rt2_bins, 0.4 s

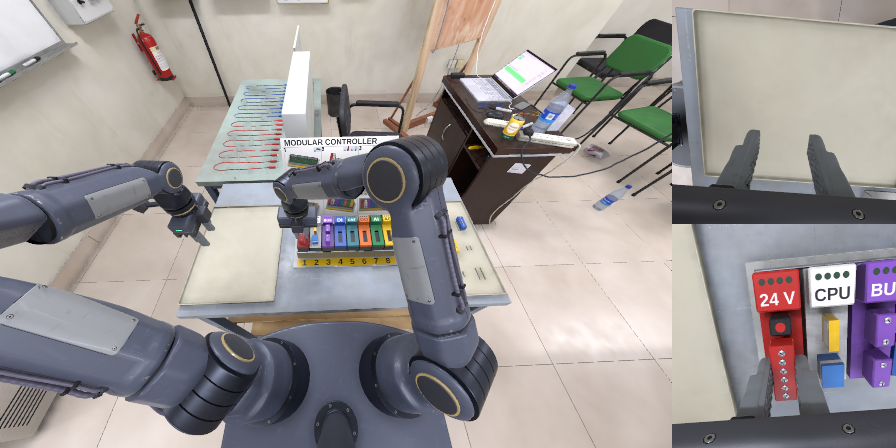R 447 94 112, 0 1 -100, -1 -100 -1, 19. L 412 358 180, 0 0 -100, 100 0 0, 42. Base. Head -2 54. Camera 45 -1 729, 58 -2 -81, -4 -100 0

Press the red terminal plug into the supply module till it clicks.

0 127 128 112 128 128 128 255 128 128 128 128 128 128 157 128 128 128 128 128
